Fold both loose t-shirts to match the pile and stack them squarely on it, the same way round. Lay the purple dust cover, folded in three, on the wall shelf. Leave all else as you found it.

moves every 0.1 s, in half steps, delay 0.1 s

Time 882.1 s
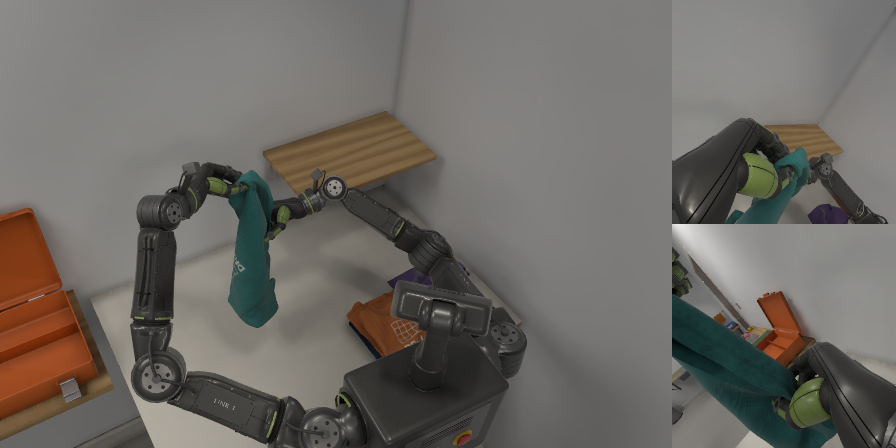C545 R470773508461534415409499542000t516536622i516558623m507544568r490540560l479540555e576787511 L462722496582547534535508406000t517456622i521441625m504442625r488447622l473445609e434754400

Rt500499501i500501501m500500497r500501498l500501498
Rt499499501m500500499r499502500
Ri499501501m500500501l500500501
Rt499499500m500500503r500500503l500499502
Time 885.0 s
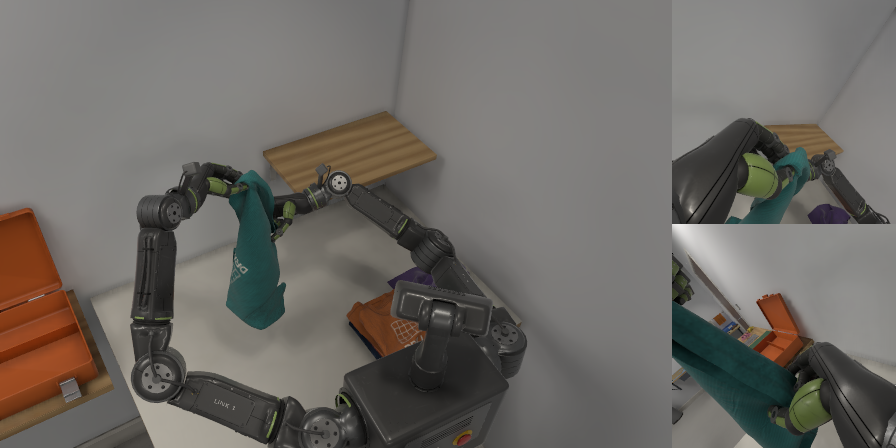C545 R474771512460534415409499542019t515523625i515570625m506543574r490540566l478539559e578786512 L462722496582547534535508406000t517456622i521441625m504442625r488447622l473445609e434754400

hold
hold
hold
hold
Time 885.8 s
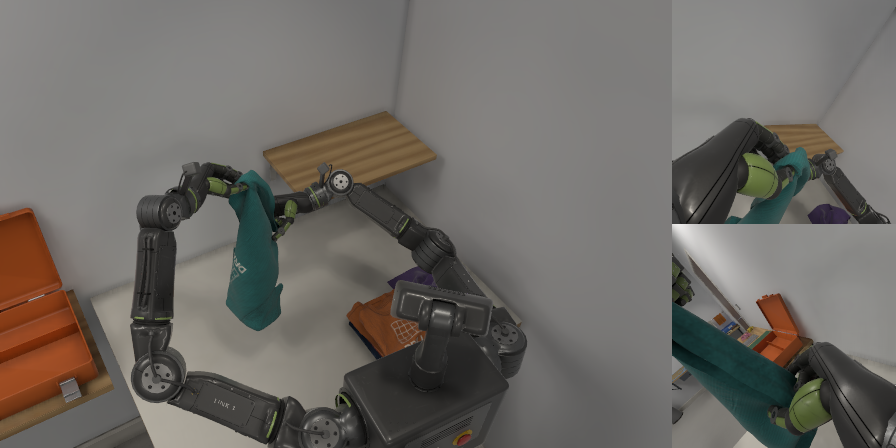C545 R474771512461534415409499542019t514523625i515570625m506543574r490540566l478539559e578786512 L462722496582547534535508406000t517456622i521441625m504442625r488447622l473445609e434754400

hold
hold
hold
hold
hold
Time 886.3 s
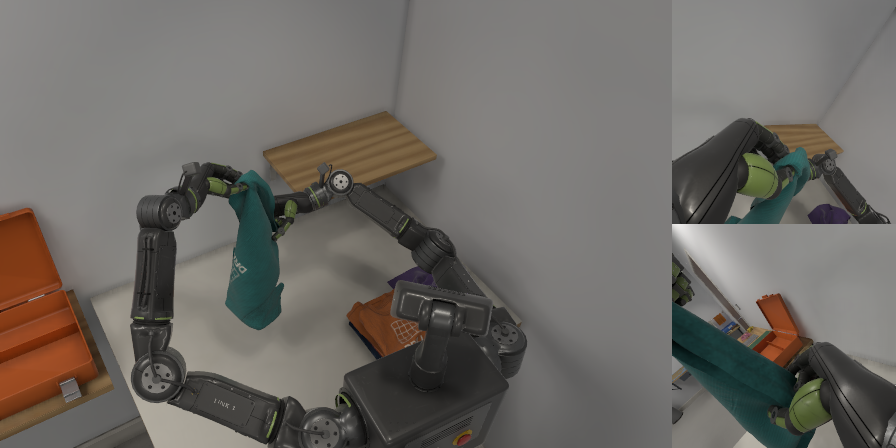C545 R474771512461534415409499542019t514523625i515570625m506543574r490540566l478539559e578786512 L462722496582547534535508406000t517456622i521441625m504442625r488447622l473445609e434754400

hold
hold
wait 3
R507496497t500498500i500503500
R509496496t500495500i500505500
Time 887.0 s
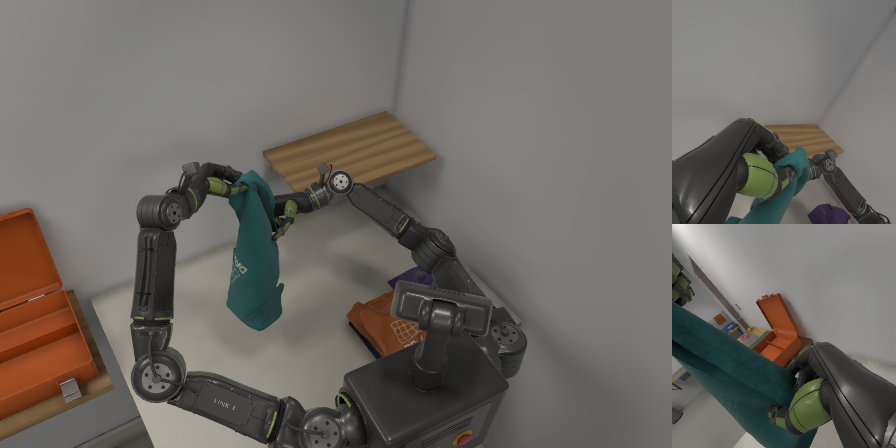C545 R474771512461534415409499542019t514523625i515570625m506543574r490540566l478539559e578786512 L462722496582547534535508406000t517456622i521441625m504442625r488447622l473445609e434754400

R511496498
R512496503
R511494507
R510494509
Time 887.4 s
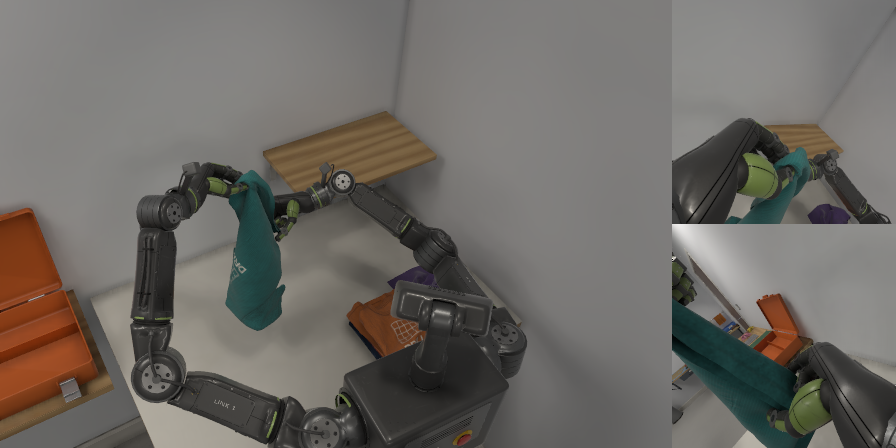C545 R476771512461534415409499542026t514518625i515575625m506543574r490540566l478539559e579786512 L462722496582547534535508406000t517456622i521441625m504442625r488447622l473445609e434754400

R508492510
R508494510
R507494506
hold
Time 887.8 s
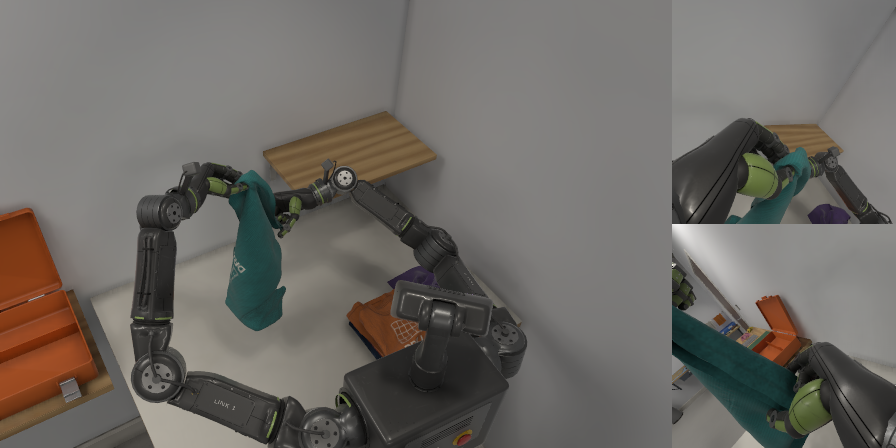C545 R477770514461534415409499542026t514518625i515575625m506543574r490540566l478539559e579786512 L462722496582547534535508406000t517456622i521441625m504442625r488447622l473445609e434754400

hold
hold
hold
hold
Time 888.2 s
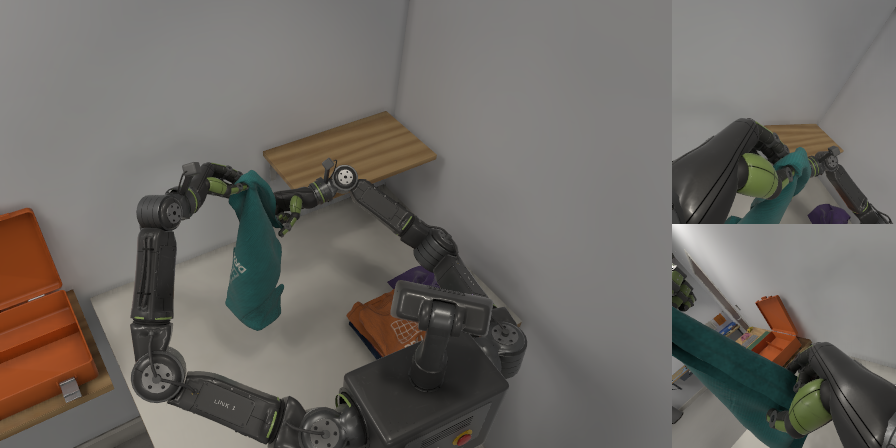C545 R477769515461534415409499542026t514518625i515575625m506543574r490540566l478539559e579786512 L462722496582547534535508406000t517456622i521441625m504442625r488447622l473445609e434754400

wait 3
R506498499t501506499i500496499
R508498500t501513498i501489499m500500498r500501498l501500498
R510496500t502520496i502483497m500500497r500500497
R510496500t501519495i502482496m500500497l501500497
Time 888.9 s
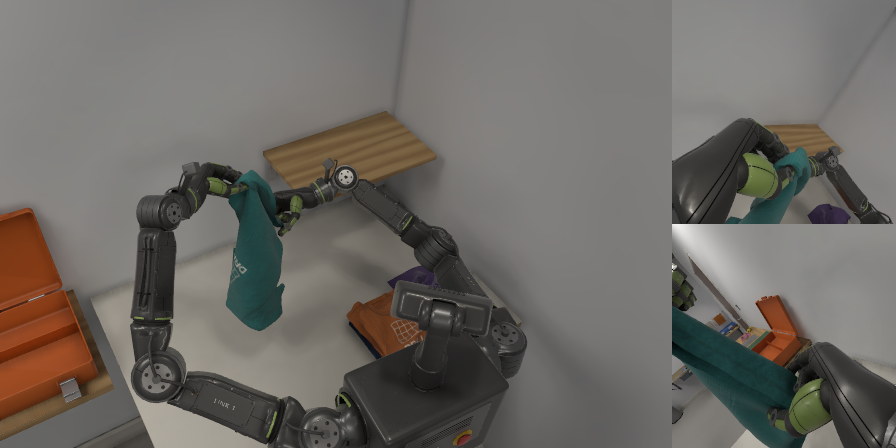C545 R477769515461534415409499542015t515526623i516569625m506543573r490540565l479539559e580786512 L462722496582547534535508406000t517456622i521441625m504442625r488447622l473445609e434754400

R508496500t501516496i502486496m500500497r500500497
R508496500t501510497i501491497m500500497r500500497l500500498
R508496502t501508498i501493498m500500497r500500497l500500498
R508496502t501508498i501492498m500500497r500500497l500500498
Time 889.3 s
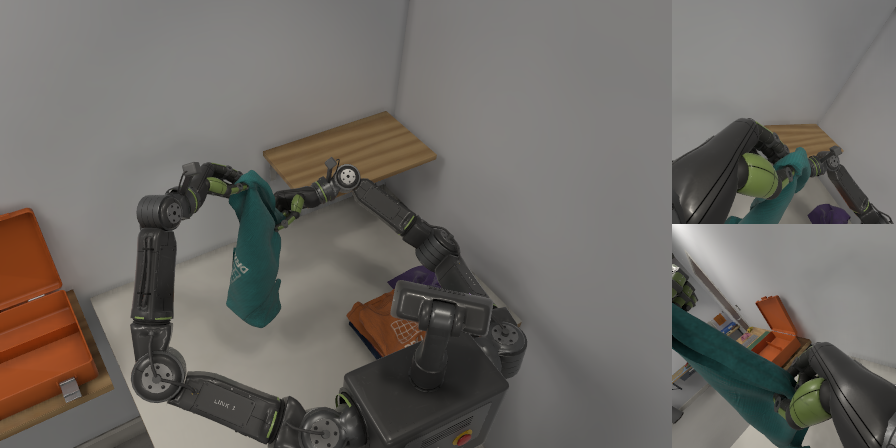C545 R479769515461534415409499542000t516540621i517557622m506544569r490540561l479540556e580786513 L462722496582547534535508406000t517456622i521441625m504442625r488447622l473445609e434754400

R508496500i501491497m500500497l500501498
R509498496t501510497i501489496m500500497r500501497l500501498
Rt501511497m500500497l500501498
R507498497i502488496l500501498
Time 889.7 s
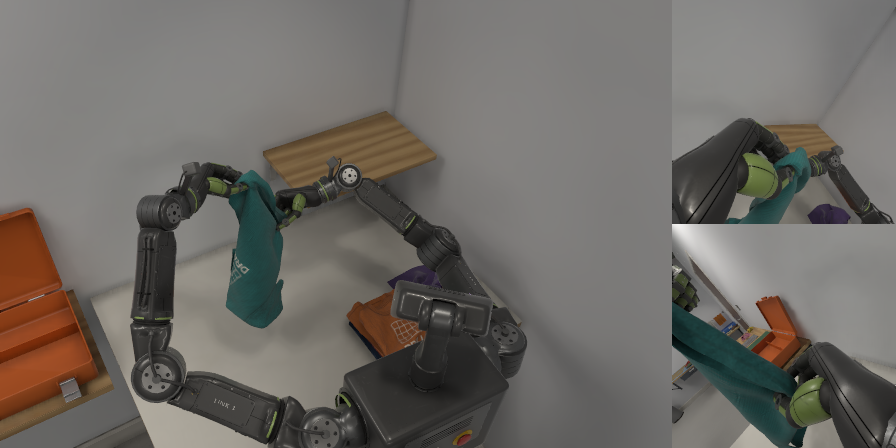C545 R480769515461534415409499542000t516541621i516557623m507544566r490540558l479541553e581786513 L462722496582547534535508406000t517456622i521441625m504442625r488447622l473445609e434754400

R507498497m500501498r499501499
R509498498t501511496i502486495l500501499
R509498498t501512496i502486495r500501499
R507498497m500501499r500501499
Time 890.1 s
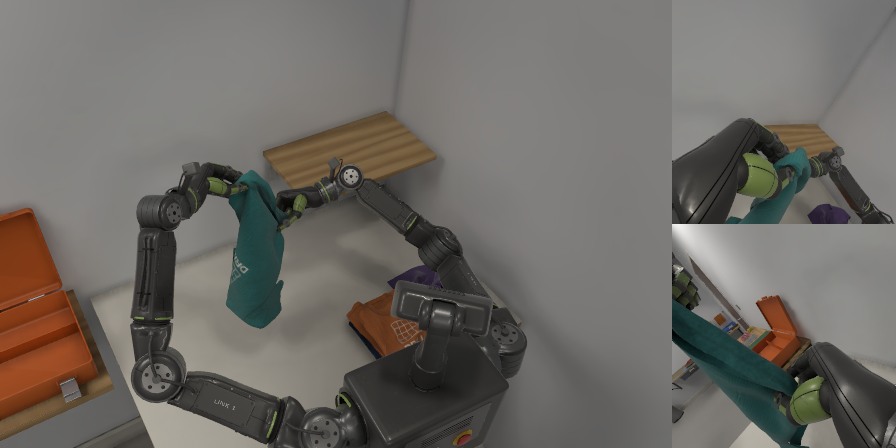C545 R480769515461534415409499542000t516541622i516557624m507544563r490541557l478541552e582786513 L462722496582547534535508406000t517456622i521441625m504442625r488447622l473445609e434754400

R505498497
Rt502513495i503485494r500501499
hold
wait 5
R512490501504506499500 L497504493500498502500
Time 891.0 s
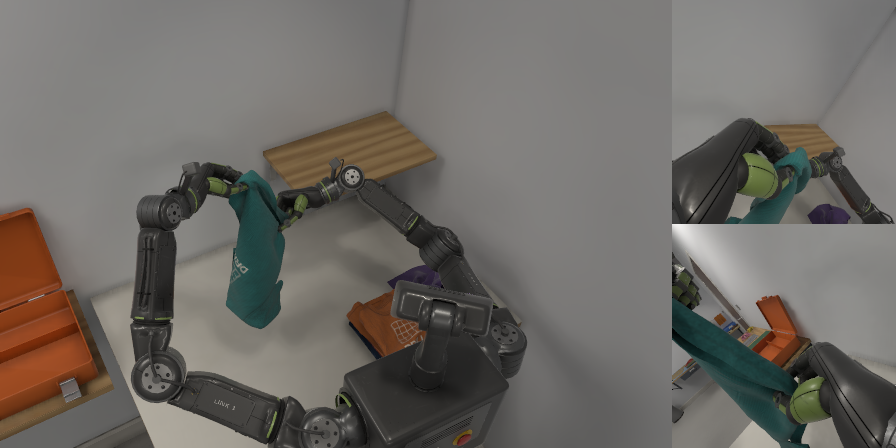C545 R481769515461534415409499542000t516541622i517557624m507545562r490543556l478542551e583787513 L462722496582547534535508406000t517456622i521441625m504442625r488447622l473445609e434754400

R524480503509512498500 L489512487499496504500
R536470506513520497500 L480522481499492506500
R540462505515524497500 L474528478498490508500
R540458503515526497500e564460509 L473532475498490508500
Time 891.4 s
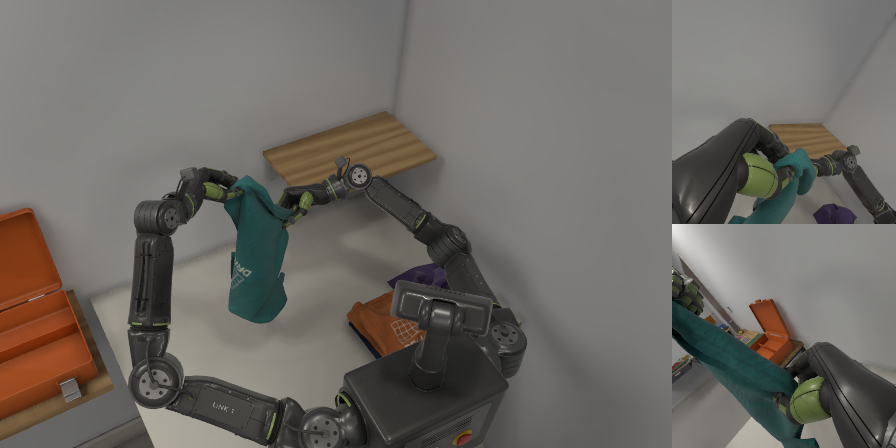C545 R485765516452541422414498552000t516541622i517557624m507545562r490543556l478542551e593783516 L458726493579550537538508408000t517456622i521441625m504442625r488447622l473445609e432757395

R535458500515528497500 L471532475498490508500
R531456499513528495500 L470534477499490506500
R529454499512526494500 L472532479499490506500
R527454498512526494500 L472534479499490506500
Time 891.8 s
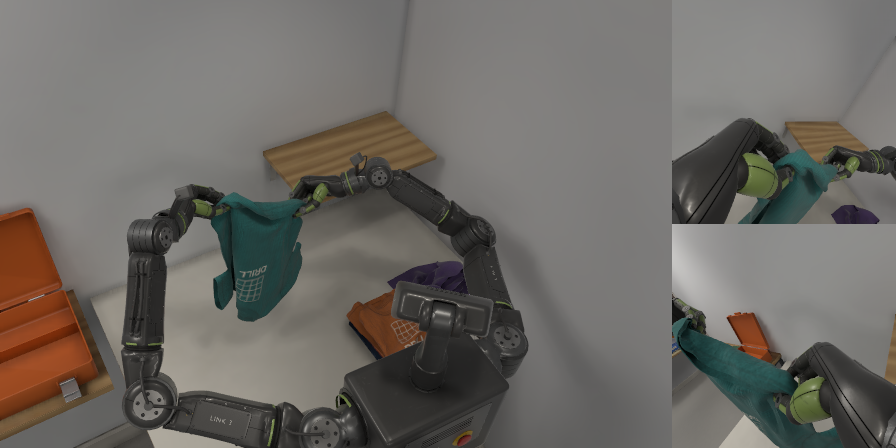C545 R492756517439550438427494568000t516541622i517557624m507545562r490543556l478542551e604772516 L451734488573554542545509411000t517456622i521441625m504442625r488447622l473445609e431762387

R523454497512524494500t501513495 L474534478499492506500
R518460494509520496500 L480528481499492504500
R513470495507514497500i502484494 L485518486500494502500
R509486498504508499500 L493508494
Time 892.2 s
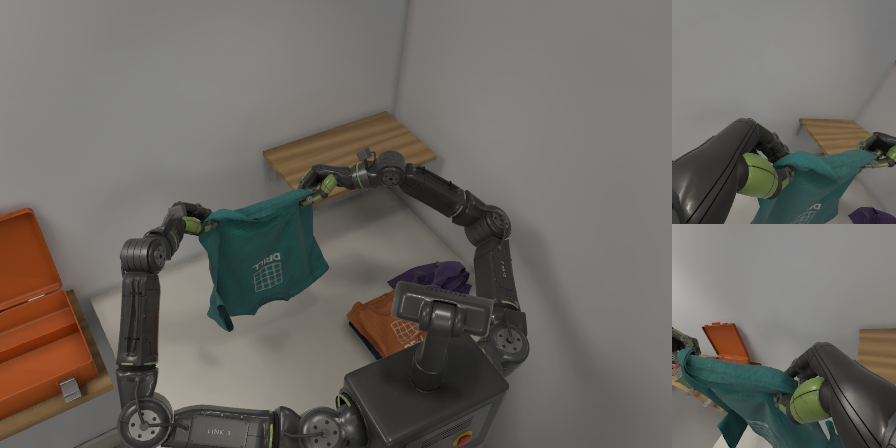C545 R495749517432556452438492578000t516542622i517557624m507545562r490543556l478542551e608765514 L446741485569556546550510414000t517456622i521441625m504442625r488447622l473445609e430765382

L500502500500500502500
Rt501514494 L504498501
Ri501484493 Ll500501500
hold
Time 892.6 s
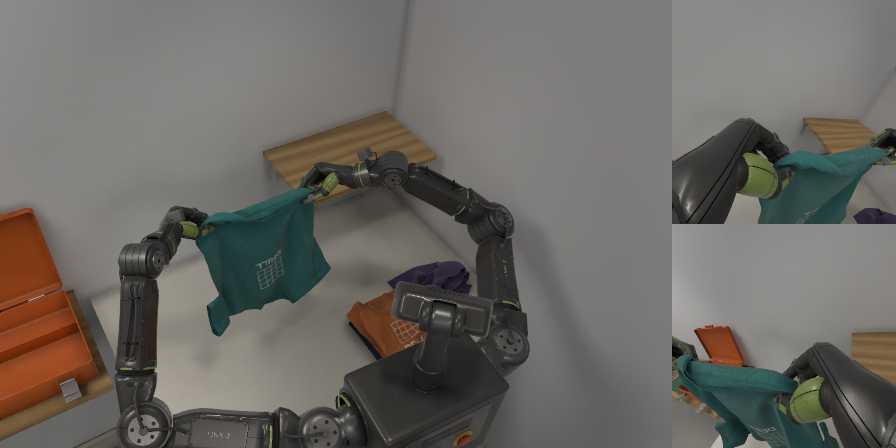C545 R496747517431557455440491580000t516541623i518557625m507545562r490543556l478542551e609763514 L444743484568557547551510414000t517456622i521441625m504442625r488447622l473445609e430766381

hold
R503498497 L503496497
R503498497
L504496499
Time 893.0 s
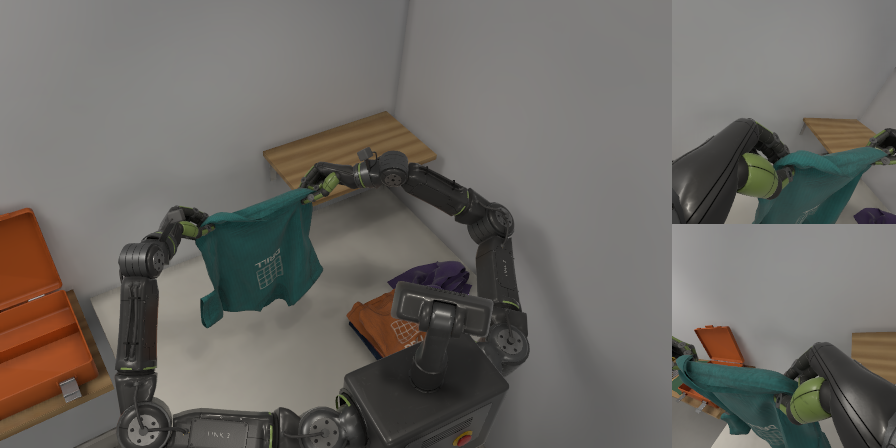C545 R496747517431557455440491580000t515541622i516557624m507545562r490543556l478542551e609763514 L444742484568557547550510414000t517456622i521441625m504442625r488447622l473446609e430766381

L504496499
hold
hold
hold
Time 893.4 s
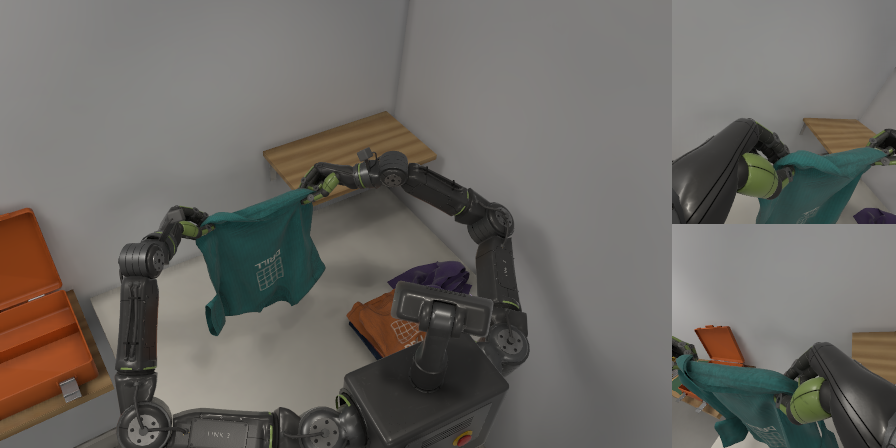C545 R496747516431557455440491580000t515541622i516557624m507545562r490543556l478542551e609763514 L444742484568557547551510414000t517456622i521441625m504442625r488447622l473446609e430766381

hold
hold
hold
hold
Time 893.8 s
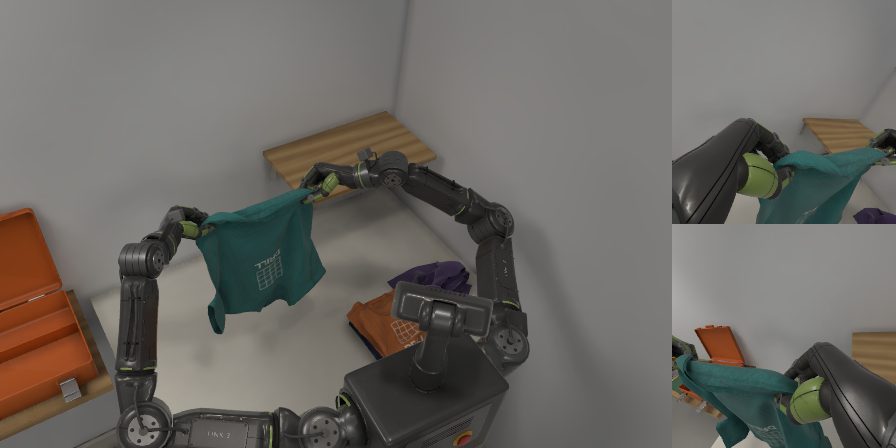C545 R496747516431557455440491580000t515541622i516557624m507545562r490543556l478542551e609763514 L444742484568557547550510414000t517456622i521441625m504442625r488447622l473446609e430766381

hold
hold
hold
hold
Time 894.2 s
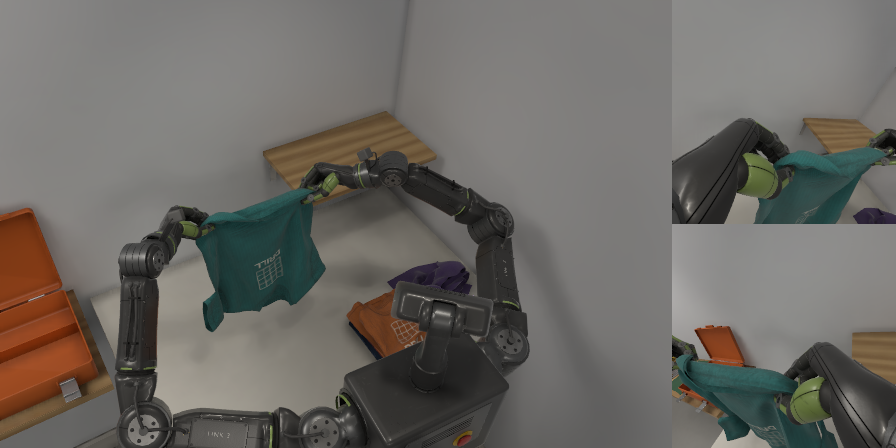C545 R496747516431557455440491580000t515541622i516557624m507545562r490543556l478542551e609763514 L444742484568557547550510414000t517456622i521441625m504442625r488447622l473446609e430766381

hold
hold
hold
hold
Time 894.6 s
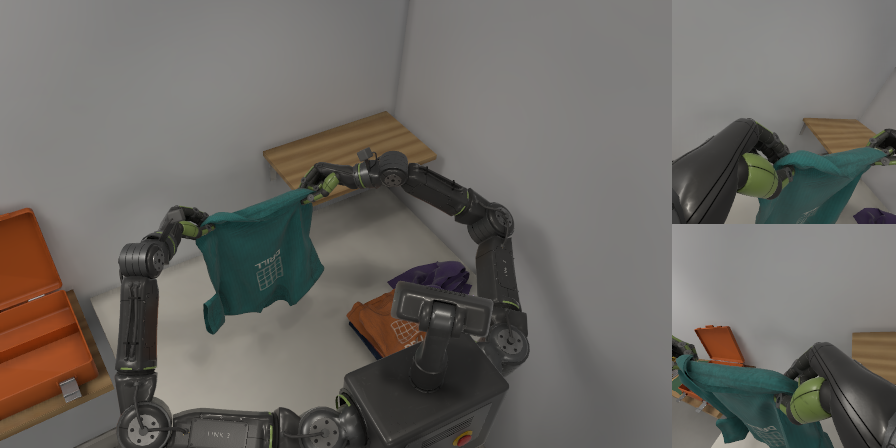C545 R496747516431557455440491580000t515541622i516557624m507545562r490543556l478542551e609763514 L444742484568557547550510414000t517456622i521441625m504442625r488447622l473446609e430766381

hold
hold
hold
hold
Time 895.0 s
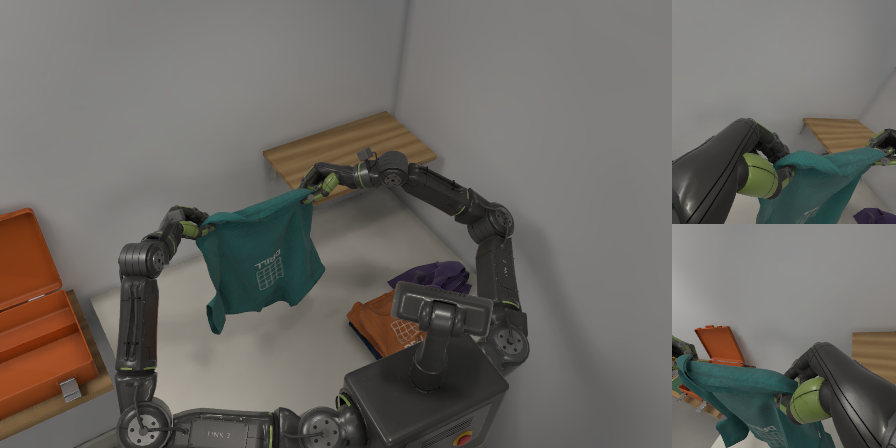C545 R496747516431557455440491580000t515541622i516557624m507545562r490543556l478542551e609763514 L444742484568557547550510414000t517456622i521441625m504442625r488447622l473446609e430766381

hold
hold
hold
hold
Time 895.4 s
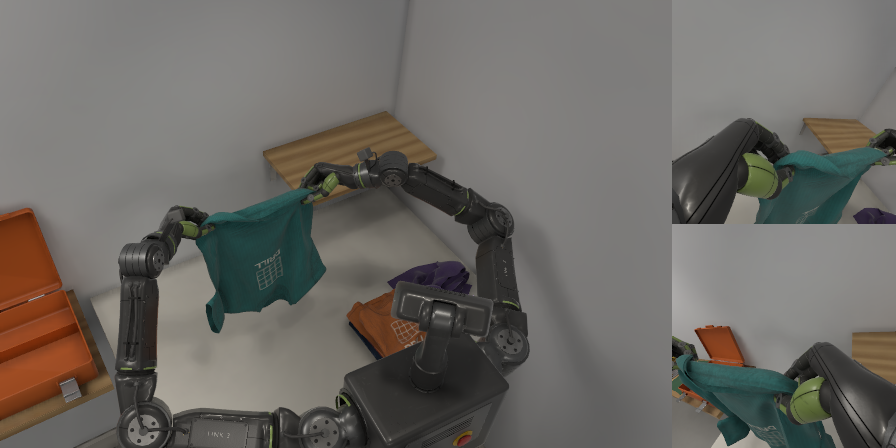C545 R496747516431557455440491580000t515541622i516557624m507545562r490543556l478542551e609763514 L444742484568557547550510414000t517456622i521441625m504442625r488447622l473446609e430766381

hold
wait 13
R506498501500500498500 L501496496
R510500502 L497494495500498502500e501492494
R511502505503500497500 L492492492499498504500
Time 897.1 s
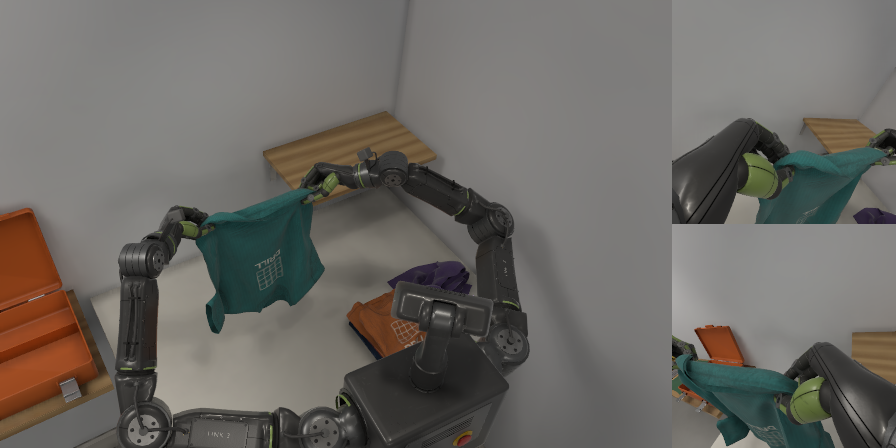C545 R496747517432558455440491580000t515541622i516557624m507545562r490543556l478542551e609763514 L444742484568557547551510414000t517456622i521441625m504442625r488447622l473446609e430765381

R515502508503500495500 L490492489499500506500
R513502507 L490494491497500505500
R511500505502500499500 L493494494
R508500502502500499500 L499494496500500502500
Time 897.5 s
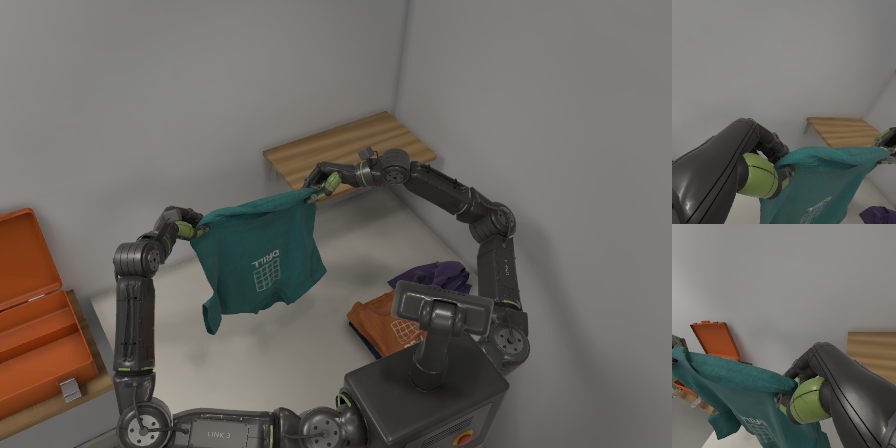C545 R498748518433560456440491579000t515541622i516557624m507545562r490543556l478542551e610763514 L441741482565560546551510414000t517456622i521441625m504443625r488447622l473446609e430764381

hold
hold
hold
hold
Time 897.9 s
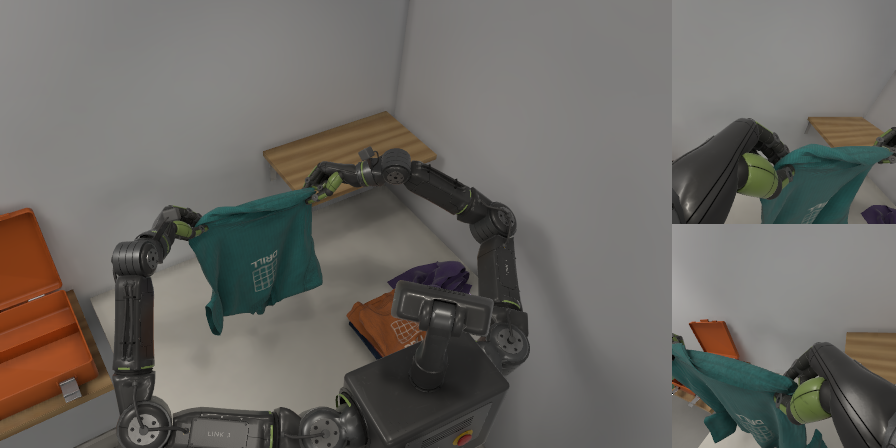C545 R498749518434561456440491579000t515541622i516557624m507545562r490543556l478542551e610762514 L441741482565560546551511414000t517456622i521441625m504443625r488447622l473446609e430764381

hold
hold
hold
hold
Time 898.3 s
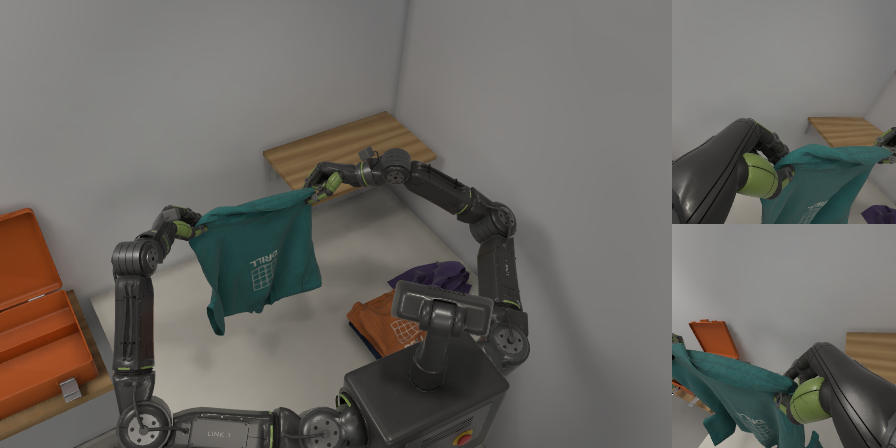C545 R498749518434561456440491579000t515541622i516557624m507545562r490543556l478542551e610762514 L441741482565560546551511414000t517456622i521441625m504443625r488447622l473446609e430764381

hold
hold
hold
hold
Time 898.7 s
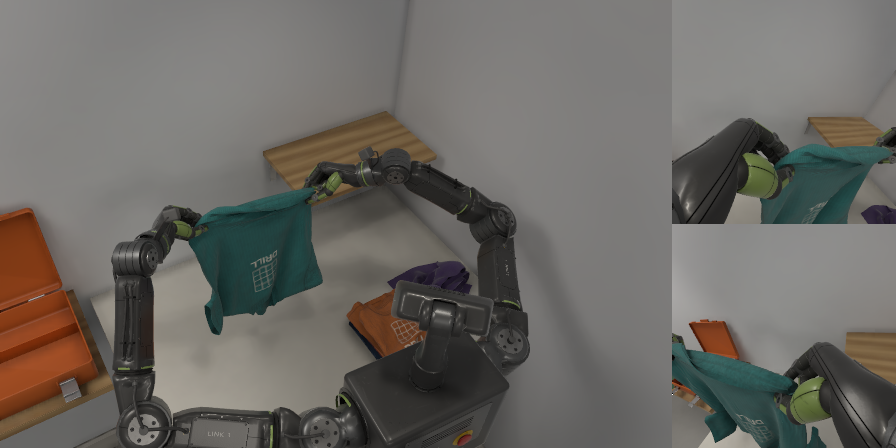C545 R498749518434561456440491579000t515541622i516557624m507545562r490543556l478542551e610762514 L441741482565560546551511414000t517456622i521441625m504443625r488447622l473446609e430764381

hold
hold
hold
hold
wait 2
